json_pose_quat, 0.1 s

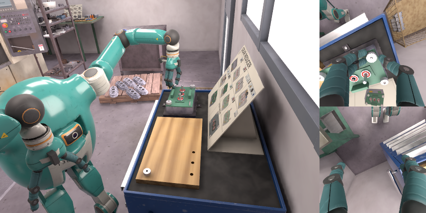R 367 -149 1073, 0 0 -100, 0 100 0, 126, tips 0 -75 146, 12 74 147, -12 74 147. L 265 555 1040, 0 0 -100, 4 100 0, 27, tips 0 22 146, 12 -21 147, -12 -22 147. Base. Camera 842 -281 1534, -54 66 -52, 80 59 -8
{"right": {"position": [0.367, -0.149, 1.073], "rotation": [0.001, 0.000, 1.000, 0.000], "gripper": 0.126, "thumb": [0.000, -0.075, 0.146], "index": [0.012, 0.074, 0.147], "middle": [-0.012, 0.074, 0.147]}, "left": {"position": [0.265, 0.555, 1.040], "rotation": [0.000, -0.018, -1.000, 0.000], "gripper": 0.027, "thumb": [0.000, 0.022, 0.146], "index": [0.012, -0.021, 0.147], "middle": [-0.012, -0.022, 0.147]}, "base": [0.000, 0.000, 0.000]}

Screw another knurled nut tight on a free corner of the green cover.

{"left": {"position": [0.265, 0.554, 1.040], "rotation": [0.000, 0.220, -0.975, 0.000], "gripper": 0.026, "index": [0.012, -0.022, 0.147]}}
